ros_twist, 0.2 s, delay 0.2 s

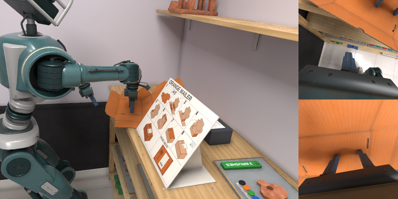R 515 41 835, 0 0 -100, -37 -93 0, 60. L 357 184 831, 46 -12 -88, -25 -97 1, 0. Base. Camera -115 -1083 1408, 51 77 -37, 85 -53 8

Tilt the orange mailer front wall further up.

right_twist: {linear: {x: -0.008, y: 0.011, z: -0.010}, angular: {x: 0.00, y: 0.00, z: 0.19}}
right_gripper: {position: 0.060}
left_twist: {linear: {x: 0.000, y: 0.000, z: 0.000}, angular: {x: 0.00, y: 0.00, z: 0.00}}
left_gripper: {position: 0.000}
cmd_vel: {linear: {x: 0.000, y: 0.000}, angular: {z: 0.00}}
